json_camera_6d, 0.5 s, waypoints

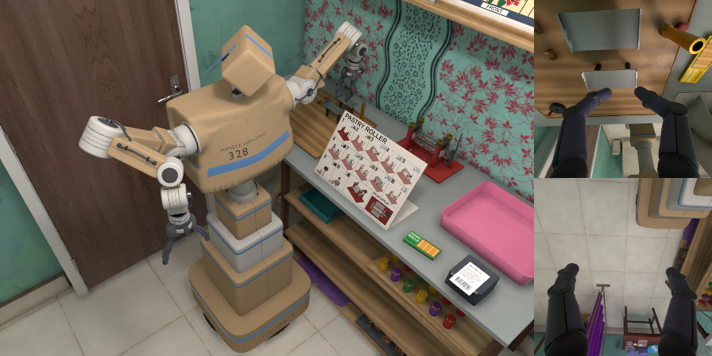R -249 220 1386, 1 72 69, 80 -43 42, 126, tips 0 -74 146, 0 74 147. L 359 -387 2121, -19 80 56, 60 55 -58, 33, tips 0 25 146, 0 -24 146. Base. Camera 1345, -2 -72 -69
{"right": {"position": [-0.249, 0.220, 1.386], "rotation": [-0.601, -0.548, 0.581, 0.799, -0.426, 0.425], "gripper": 0.126, "thumb": [0.000, -0.074, 0.146], "index": [0.000, 0.074, 0.147]}, "left": {"position": [0.359, -0.387, 2.121], "rotation": [0.778, -0.221, 0.587, 0.597, 0.551, -0.583], "gripper": 0.033, "thumb": [0.000, 0.025, 0.146], "index": [0.000, -0.024, 0.146]}, "base": [0.000, 0.000, 0.000]}

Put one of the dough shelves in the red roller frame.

{"right": {"position": [-0.248, 0.221, 1.385], "rotation": [-0.601, -0.548, 0.582, 0.799, -0.426, 0.425], "gripper": 0.126, "thumb": [0.000, -0.074, 0.146], "index": [0.000, 0.074, 0.147]}, "left": {"position": [0.361, -0.386, 2.119], "rotation": [0.779, -0.221, 0.587, 0.597, 0.551, -0.583], "gripper": 0.033, "thumb": [0.000, 0.025, 0.146], "index": [0.000, -0.025, 0.146]}, "base": [-0.032, -0.002, 0.003]}
